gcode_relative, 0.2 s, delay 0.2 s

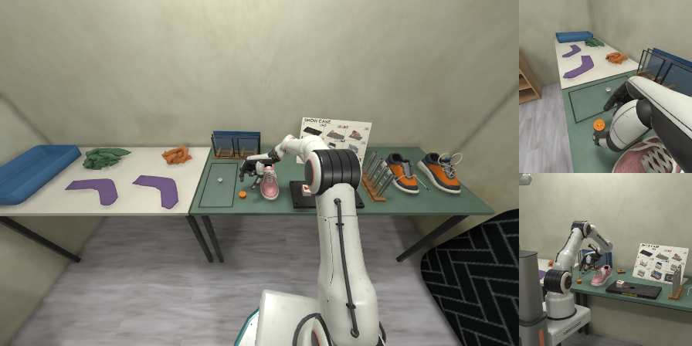R 635 331 115, -46 29 -84, 54 84 0, 35, tips 21 27 177, 22 105 178, 9 62 106, -14 57 94, -30 55 85. Base. Camera 24 171 763, 72 12 -68, 16 -99 0

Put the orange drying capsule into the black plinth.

G91 G1 X-1.2 Y4.6 Z-19.7 A-0.3 B-0.4 C1.3 S35.0
